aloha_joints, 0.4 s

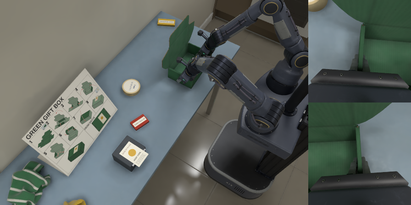R joints -31 49 -21 104 -52 16 59, 547 -103 28, 44 -5 -90, 4 -100 7, 12. L joints 1 45 15 106 -84 33 80, 543 128 29, 44 2 -90, 3 -100 0, 9. Torso joints 517. Base. Camera 138 986 1284, 30 -44 -85, -83 -56 0
[0.012, 0.780, 0.261, 1.851, -1.468, 0.573, 1.392, 0.08, -0.535, 0.848, -0.369, 1.807, -0.899, 0.286, 1.030, 0.11, 0.517, 0.000, 0.000, 0.000]

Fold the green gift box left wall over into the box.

[0.013, 0.783, 0.262, 1.847, -1.465, 0.572, 1.385, 0.07, -0.651, 0.965, -0.476, 1.771, -0.933, 0.334, 1.130, 0.13, 0.516, 0.000, 0.000, 0.000]
